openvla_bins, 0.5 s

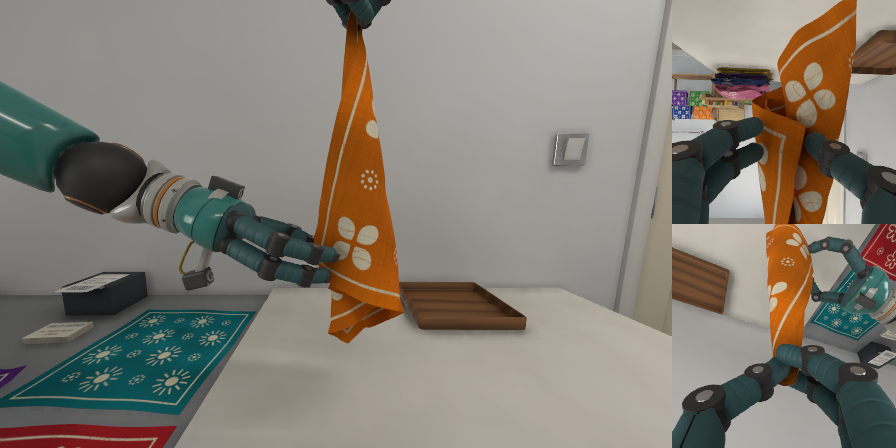R 25 -207 230, -13 80 58, -91 14 -40, 0, tips 0 -4 143, 12 2 144, -12 7 146. L -18 35 265, 93 35 7, -1 -16 99, 32, tips 0 25 145, 12 -24 147, -12 -24 147. Base. Head 0 8. Camera 1083, 0 -99 -14

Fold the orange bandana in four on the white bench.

128 128 128 128 128 128 0 128 128 128 128 128 128 128 128 128 131 129 128 128 128 128 51 128 126 128 128 130 128 128 130 128 128 128 128 128 128
